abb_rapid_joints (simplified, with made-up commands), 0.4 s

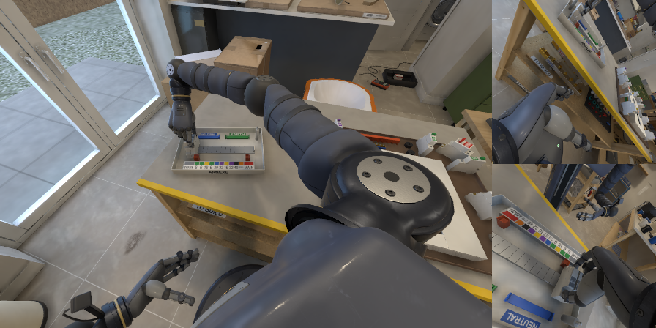R joints 80 27 -82 43 112 -104 -118, 589 -232 71, 2 -1 -100, -73 68 -2, 32, tips 15 13 124, 15 76 125, 6 45 63, -10 43 56, -22 42 51. L joints -20 19 -13 127 75 -76 35, 236 9 26, -60 -78 -18, -76 49 42, 96, tips 15 12 123, 21 -106 124, 4 -106 125, -13 -107 122, -28 -104 102. Torso joints 583. Base. Head -43 53. Camera 105 -51 547, 44 -41 -80, -68 -73 0
T_ROB_R: MoveAbsJ [79.9,26.6,-81.7,42.7,112.3,-104.1,-118.5], v10, fine, tool0;
T_ROB_R: g_MoveTo 32.1;
T_ROB_R: Set_thumb [15.0,13.1,124.5];
T_ROB_R: Set_index [15.0,75.8,124.5];
T_ROB_R: Set_middle [6.2,44.6,62.7];
T_ROB_R: Set_ring [-10.0,43.4,55.6];
T_ROB_R: Set_little [-22.3,41.6,50.7];
T_ROB_L: MoveAbsJ [-19.7,19.1,-12.9,127.2,75.3,-76.5,34.8], v10, fine, tool0;
T_ROB_L: g_MoveTo 96.0;
T_ROB_L: Set_thumb [15.1,12.0,123.1];
T_ROB_L: Set_index [21.1,-105.7,124.2];
T_ROB_L: Set_middle [4.0,-106.2,125.3];
T_ROB_L: Set_ring [-12.5,-106.9,121.5];
T_ROB_L: Set_little [-28.1,-104.4,102.2];
Set_torso [583.3];
Set_base [0.0,0.0,0.0];
Set_head [-42.9,52.7];

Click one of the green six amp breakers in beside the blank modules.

T_ROB_R: MoveAbsJ [80.0,26.9,-81.7,43.2,112.4,-104.2,-118.2], v10, fine, tool0;
T_ROB_R: g_MoveTo 38.2;
T_ROB_R: Set_thumb [15.1,9.7,124.4];
T_ROB_R: Set_index [15.1,83.0,125.3];
T_ROB_R: Set_middle [6.2,43.2,73.0];
T_ROB_R: Set_ring [-9.9,40.8,63.6];
T_ROB_R: Set_little [-22.0,40.7,56.4];
T_ROB_L: MoveAbsJ [-19.8,19.1,-12.9,127.1,75.3,-76.4,34.7], v10, fine, tool0;
Set_head [-42.8,52.7];
